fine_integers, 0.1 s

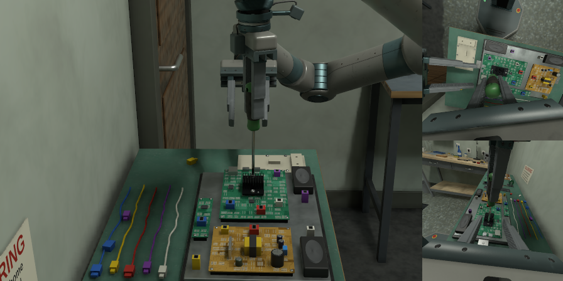R 554 -35 145, -3 88 -47, 100 4 0, 60. L 539 35 193, 0 1 -100, -38 93 1, 33. Base. Camera 497 1234 629, 10 -92 -39, -99 -10 -2
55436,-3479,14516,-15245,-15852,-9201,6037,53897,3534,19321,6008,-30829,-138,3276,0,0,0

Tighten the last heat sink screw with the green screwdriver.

55433,-3489,14509,-15252,-15857,-9203,6037,53919,3401,19053,12589,-28759,-152,2285,7,7,3
